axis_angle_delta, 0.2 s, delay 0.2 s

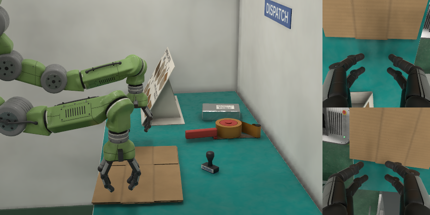R 566 -219 79, -2 6 -100, 98 19 -1, 48, tips 18 -36 147, 18 28 147, -18 28 147, -18 -28 147. L 583 277 68, 0 0 -100, -100 -3 0, 55, tips 18 36 147, 18 -35 147, -18 -35 147, -18 35 147. Base. Camera 729 -1516 765, -2 95 -32, 100 2 -2

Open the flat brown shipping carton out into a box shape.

right position: 5.2 -4.3 -1.9; rotation: -0.06 -0.06 -1.00 8.8; gripper: 1.7; thumb: 0.0 1.3 -0.2; index: 0.0 -1.4 -0.3; middle: 0.0 -1.4 -0.3; ring: 0.0 1.4 -0.3
left position: 1.7 -0.9 -1.0; rotation: -0.03 -1.00 -0.06 0.3; gripper: 5.5; index: 0.0 0.0 0.0; middle: 0.0 0.0 0.0; ring: 0.0 0.0 0.0
base: 0.0 0.0 0.0
